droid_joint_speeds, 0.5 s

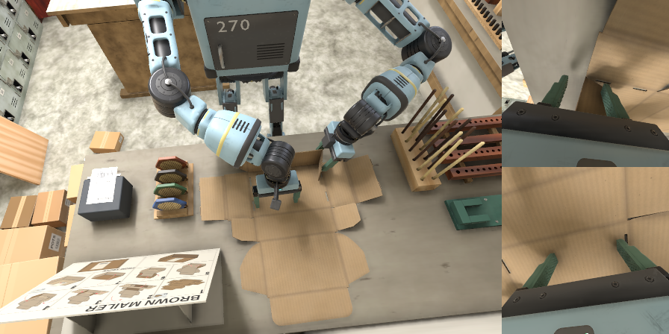R joints 86 -1 -99 59 -106 71 -119, 528 33 16, 14 1 -99, 6 -100 0, 106. L joints 58 51 -65 110 73 -73 144, 404 194 34, 3 -33 -95, 100 5 1, 60. Torso joints 503. Base. Camera 838 -39 840, -47 0 -89, 8 100 -4

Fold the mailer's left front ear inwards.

[0.00, 0.00, 0.00, 0.00, 0.00, 0.00, 0.00, 0.03, 0.03, -0.09, -0.01, 0.01, -0.03, -0.04, 0.09, 0.82, 0.000, 0.000, 0.000, 0.000]
